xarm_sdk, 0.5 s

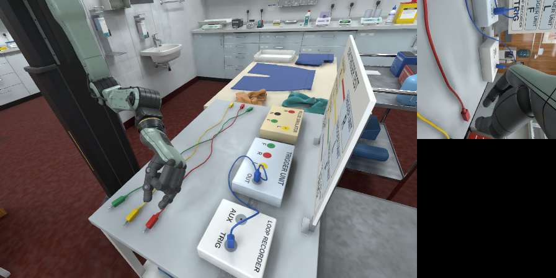R 611 -284 61, 2 -76 -65, 100 2 0, 12, tips 20 34 149, 21 78 150, 8 52 89, -14 49 80. Base. Camera 883 -455 433, -42 69 -59, 88 47 -8
arm.set_servo_cartesian([611.1, -284.4, 60.5, 179.6, 49.8, 90.7])
arm.set_gripper_position(86)
arm.move_thumb(19.7, 34.3, 149.0)
arm.move_index(20.6, 78.0, 150.0)
arm.move_middle(7.9, 52.3, 89.3)
arm.move_ring(-13.7, 48.7, 79.5)
base.move(0.0, 0.0, 0.0)

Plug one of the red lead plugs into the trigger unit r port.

arm.set_servo_cartesian([611.3, -292.6, 44.4, 180.0, 50.4, 90.9])
arm.set_gripper_position(87)
arm.move_thumb(19.8, 34.4, 149.0)
arm.move_index(20.4, 77.6, 149.9)
arm.move_middle(7.8, 52.4, 89.6)
arm.move_ring(-13.6, 48.5, 79.0)
